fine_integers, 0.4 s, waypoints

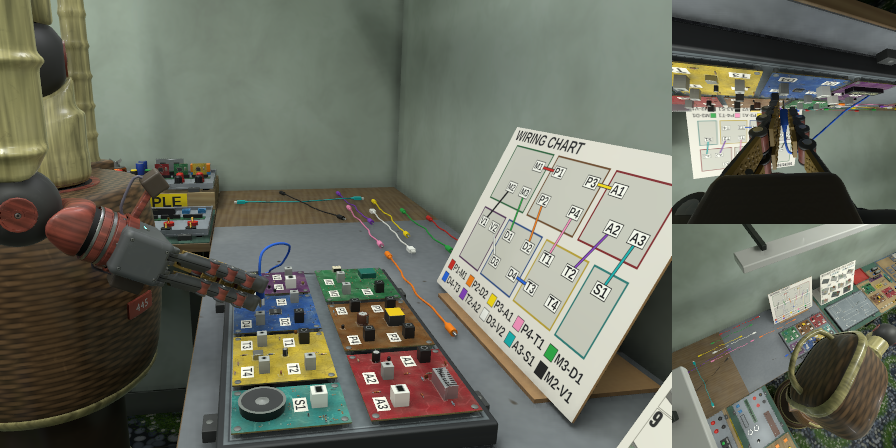R 424 -86 893, 62 61 -48, -70 71 0, 10. Base. Camera 711 -701 1160, -25 93 -26, 96 26 1
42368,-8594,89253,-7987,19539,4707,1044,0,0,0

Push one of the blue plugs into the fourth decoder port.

42295,-8520,88285,-7957,19590,4724,70,3,-4,0
